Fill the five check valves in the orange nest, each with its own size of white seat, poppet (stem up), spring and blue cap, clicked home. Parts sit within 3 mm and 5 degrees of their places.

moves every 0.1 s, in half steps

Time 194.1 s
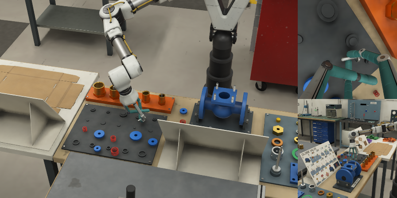C540 R483855635525596515596474508035t500554654i507501699m491508700e454764714

R510490500507508530500
R511490499507508533500
R510492500507508533500
R510492500506508535500
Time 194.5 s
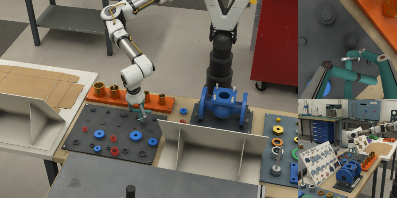C540 R483854635506598518600493502035t500554654i507501699m491508700e456764709

R512492501506508535500
R513492500505508536500
R513494500505508536500
R513494500504508538500
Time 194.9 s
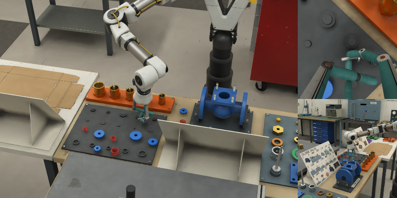C540 R483853635484596522598517497035t500554654i507501699m491508700e460766702

R512494501502508537500
R514494501502506537500e526502459
R512494501500506536500
R512496501500506536500e528496456
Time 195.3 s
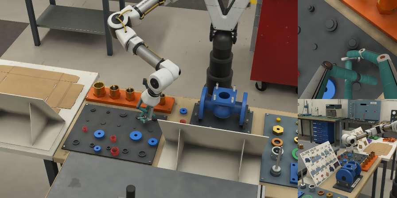C540 R484852635466591523593537494035t500554654i507501699m491508700e464766696

R512496501500508536500e530492455
R513496500499506534500e531484453
R512496501499506534500e532480452
R512496501498506532500e534478453
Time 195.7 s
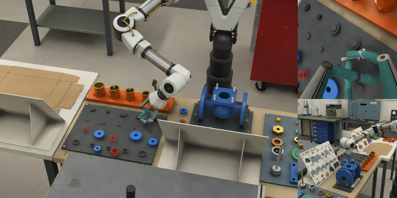C540 R484851635448582524583555490035t500554654i507501699m491508700e470764688

R510496503497506530500e535480454
R512496501497506530500e537478455
R510498503495506529500e538480456
R509498502494506528500e540482458
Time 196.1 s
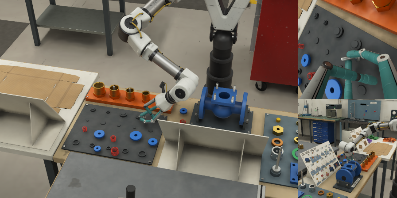C540 R485850635433570525569571485035t500554654i507501699m491508700e478759678

R509500502495506526500e540480460
R506498502495504524500e539482462
R506498502497502518500
hold
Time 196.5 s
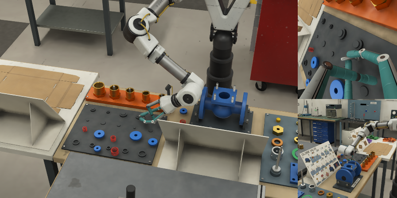C540 R485850635425562524559578481035t500554654i507501699m491508700e483757673

hold
hold
R498498499489500501500
R498498496478500506500
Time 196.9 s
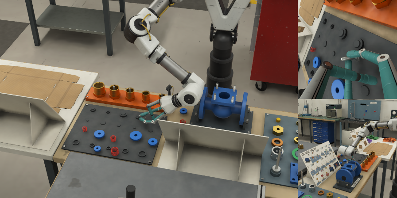C540 R485850635424562522558579479035t500554654i507501699m491508700e483757673

R495498494470500510500
R495498494469500511500
R495500494469500511500e492502507
R495502494470500512500
